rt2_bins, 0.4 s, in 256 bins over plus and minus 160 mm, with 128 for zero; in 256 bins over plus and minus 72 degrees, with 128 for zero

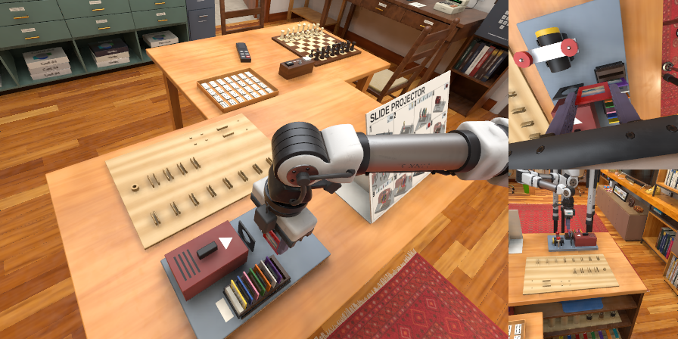R 604 72 132, 1 0 -100, -94 -34 -1, 49. Base. Camera 402 205 578, 62 -24 -75, -26 -96 9

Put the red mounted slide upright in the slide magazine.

0 104 122 108 128 128 128 152 128 128 128
